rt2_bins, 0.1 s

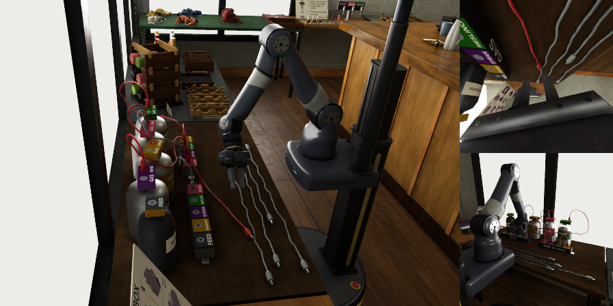R 427 188 118, -4 69 -72, -92 -30 -24, 28. Base. Camera 698 1295 891, -18 -85 -49, -98 17 6

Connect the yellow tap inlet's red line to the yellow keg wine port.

0 127 144 119 126 140 127 190 128 128 128
